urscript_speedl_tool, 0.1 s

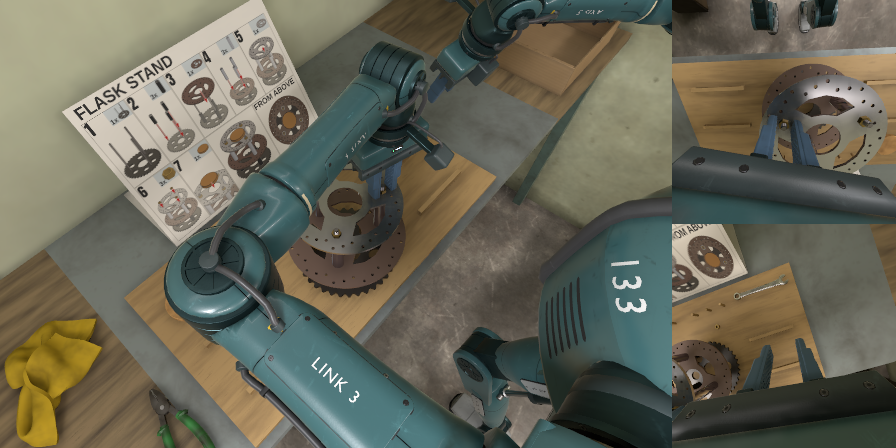R 167 511 593, -25 93 27, 74 1 67, 32. L 55 533 401, 1 100 -1, -85 0 -53, 21. Base. Camera 724, -3 85 53, 100 3 0

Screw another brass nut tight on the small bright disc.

speedl(in_tool([0.000, 0.000, 0.000, 0.00, 0.00, 0.00]), a=5) # right
rq_move(180) # right
speedl(in_tool([0.000, 0.000, 0.000, 0.01, 0.00, -2.06]), a=5) # left
rq_move(206) # left
set_base([0.000, 0.000, 0.00])
